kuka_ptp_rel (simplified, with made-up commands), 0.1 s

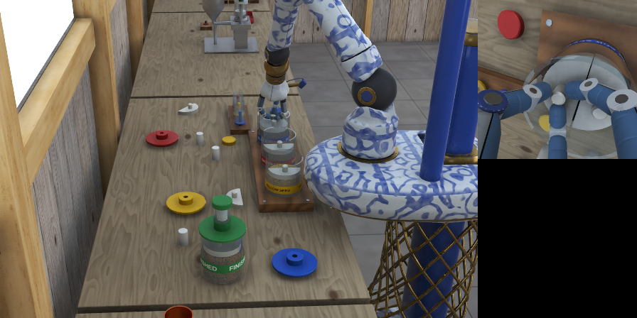R joints 33 34 -27 123 15 11 -138, 272 -396 894, -1 -33 -94, 34 89 -31, 16, tips 0 -15 146, 15 8 146, -14 8 146. Torso joints 576. Base. Camera 472 1508 1749, -4 -88 -47, -100 5 0

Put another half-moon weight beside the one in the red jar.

PTP_REL {A1 -0.33, A2 -0.16, A3 -0.26, A4 -0.03, A5 -0.08, A6 0.25, A7 0.17}
GRIP(18.3)
